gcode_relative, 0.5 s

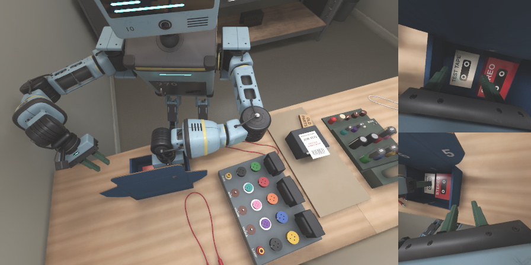R 523 -236 159, 15 38 -91, 56 -79 -24, 32. L 506 11 59, 16 4 -99, 25 -97 0, 74. Base. Camera 744 155 795, -50 -6 -86, -6 100 -3

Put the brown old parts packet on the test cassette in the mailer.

T2 G91 G1 X-26.0 Y53.0 Z60.9 A-0.1 B-0.1 C-0.8 S74.3
